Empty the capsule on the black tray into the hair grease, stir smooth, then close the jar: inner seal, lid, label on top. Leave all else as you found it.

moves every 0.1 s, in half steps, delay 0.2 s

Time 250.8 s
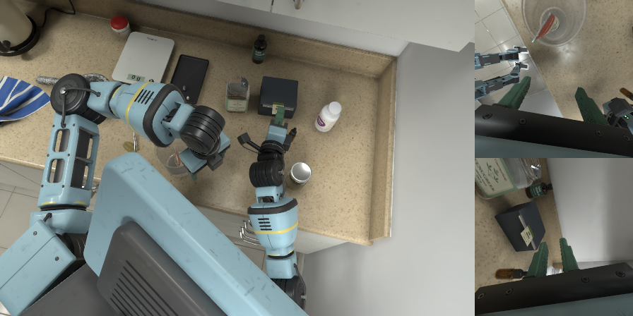C569 R541705364524520595504402520022e540717239 L491697317500600502575499566080e420662342

hold
hold
hold
hold
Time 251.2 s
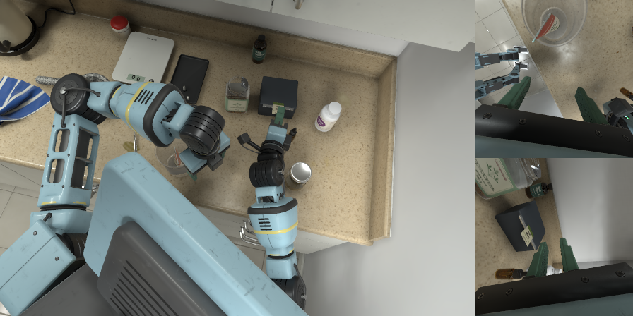C569 R541705364524520595504402520022e540717239 L491697317500600502575499566080e420662342

hold
hold
R500514503
R498532504500502500500
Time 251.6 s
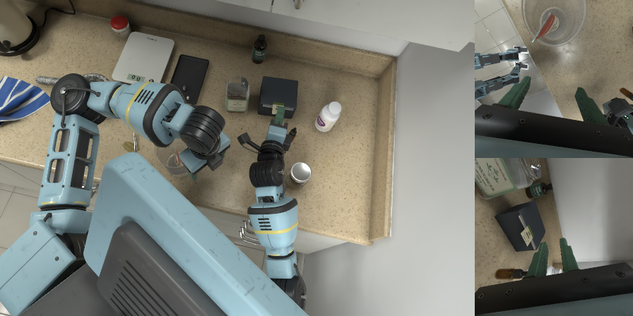C569 R541705364524520595504402520022e540717239 L491697317500600502575499566080e420662342

R498552504
R498564507
R501564510e483510499
R502552514500502500500e486500505
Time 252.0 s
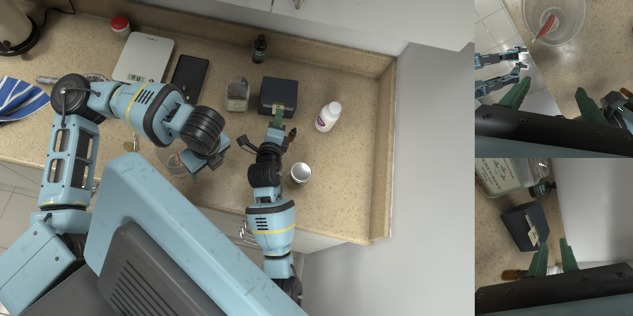C569 R540713364525520595504402520022e536721238 L491697317500600502575499566080e420662342

R501532513e488496508
R501516510e493498507
R501502504e497498503
hold
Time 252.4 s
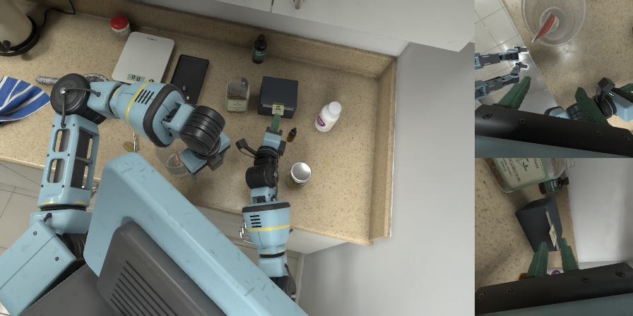C569 R541723367526520594504402520022e534720239 L491697317500600502575499566080e420662342

hold
R500502500
hold
hold
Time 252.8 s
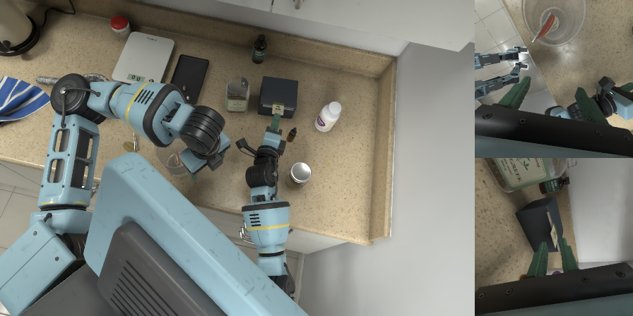C569 R541723367526520594504402520022e534720239 L491697317500600502575499566080e420662342

hold
hold
hold
hold
